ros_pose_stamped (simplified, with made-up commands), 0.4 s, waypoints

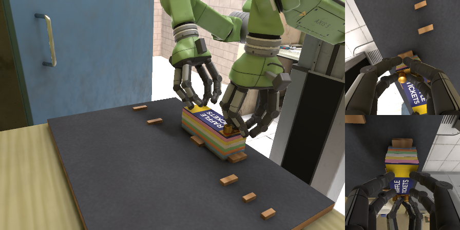R 469 9 999, -3 51 -86, -100 -6 0, 25, tips 19 -21 147, 18 20 146, -18 20 147, -18 -20 147. L 460 146 993, 0 0 -100, 94 -35 0, 0, tips 18 8 146, 18 -8 146, -18 -15 146, -18 15 146. Base. Camera 838 465 1235, -48 -76 -43, -86 51 6
right_pose: {position: {x: 0.4693, y: 0.0086, z: 0.9988}, orientation: {x: -0.701, y: 0.661, z: 0.192, w: 0.184}}
right_gripper: {position: 0.0255}
right_thumb: {thumb_x: 0.0186, thumb_y: -0.0211, thumb_z: 0.1469}
right_index: {index_x: 0.0184, index_y: 0.0203, index_z: 0.1463}
right_middle: {middle_x: -0.0184, middle_y: 0.0203, middle_z: 0.1467}
right_ring: {ring_x: -0.0184, ring_y: -0.0202, ring_z: 0.1467}
left_pose: {position: {x: 0.4601, y: 0.1455, z: 0.9926}, orientation: {x: 0.823, y: 0.569, z: 0.000, w: 0.001}}
left_gripper: {position: 0.0002}
left_thumb: {thumb_x: 0.0183, thumb_y: 0.0080, thumb_z: 0.1457}
left_index: {index_x: 0.0184, index_y: -0.0082, index_z: 0.1456}
left_middle: {middle_x: -0.0184, middle_y: -0.0146, middle_z: 0.1463}
left_ring: {ring_x: -0.0184, ring_y: 0.0145, ring_z: 0.1462}
base: {forward: 0.0000, left: 0.0000, turn_left: 0.000}

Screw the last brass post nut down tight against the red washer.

right_pose: {position: {x: 0.4693, y: 0.0080, z: 0.9928}, orientation: {x: -0.701, y: 0.662, z: 0.195, w: 0.182}}
right_gripper: {position: 0.0376}
right_thumb: {thumb_x: 0.0195, thumb_y: -0.0284, thumb_z: 0.1488}
right_index: {index_x: 0.0184, index_y: 0.0248, index_z: 0.1475}
right_middle: {middle_x: -0.0184, middle_y: 0.0199, middle_z: 0.1461}
right_ring: {ring_x: -0.0184, ring_y: -0.0199, ring_z: 0.1461}
left_pose: {position: {x: 0.4620, y: 0.1435, z: 0.9919}, orientation: {x: 0.838, y: 0.546, z: 0.000, w: 0.001}}
left_gripper: {position: 0.0182}
left_thumb: {thumb_x: 0.0183, thumb_y: 0.0171, thumb_z: 0.1461}
left_index: {index_x: 0.0184, index_y: -0.0175, index_z: 0.1461}
left_middle: {middle_x: -0.0184, middle_y: -0.0173, middle_z: 0.1463}
left_ring: {ring_x: -0.0184, ring_y: 0.0173, ring_z: 0.1461}
base: {forward: 0.0002, left: 0.0000, turn_left: 0.000}
